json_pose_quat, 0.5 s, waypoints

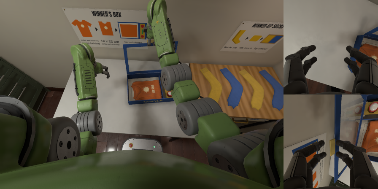R 753 -8 312, 42 6 -91, -90 -14 -42, 28, tips 18 -23 146, 18 21 146, -18 22 146, -18 -21 146. L 515 309 210, 20 7 -98, 34 -94 1, 80, tips 19 48 147, 18 -48 147, -18 -48 146, -18 48 147. Base. Camera 97 5 835, 44 3 -90, 7 -100 0
{"right": {"position": [0.753, -0.008, 0.312], "rotation": [0.162, -0.741, 0.636, -0.141], "gripper": 0.028, "thumb": [0.018, -0.023, 0.146], "index": [0.018, 0.021, 0.146], "middle": [-0.018, 0.022, 0.146], "ring": [-0.018, -0.021, 0.146]}, "left": {"position": [0.515, 0.309, 0.210], "rotation": [0.015, -0.979, -0.173, -0.105], "gripper": 0.080, "thumb": [0.019, 0.048, 0.147], "index": [0.018, -0.048, 0.147], "middle": [-0.018, -0.048, 0.146], "ring": [-0.018, 0.048, 0.147]}, "base": [0.000, 0.000, 0.000]}

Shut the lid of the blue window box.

{"right": {"position": [0.748, -0.009, 0.296], "rotation": [0.165, -0.739, 0.637, -0.142], "gripper": 0.020, "thumb": [0.018, -0.018, 0.146], "index": [0.018, 0.015, 0.145], "middle": [-0.018, 0.016, 0.145], "ring": [-0.018, -0.015, 0.145]}, "left": {"rotation": [0.016, -0.980, -0.169, -0.104]}, "base": [0.001, 0.000, 0.000]}
